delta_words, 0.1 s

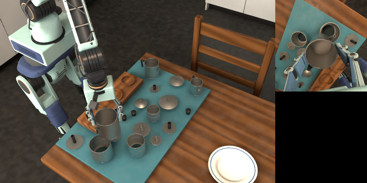R -171 886 691, 1 100 -1, -99 1 -16, 83. Base. Camera 1090, -5 74 68, 100 7 0

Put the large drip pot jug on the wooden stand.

R left 17 down 2 away 34 cw 21 close 9
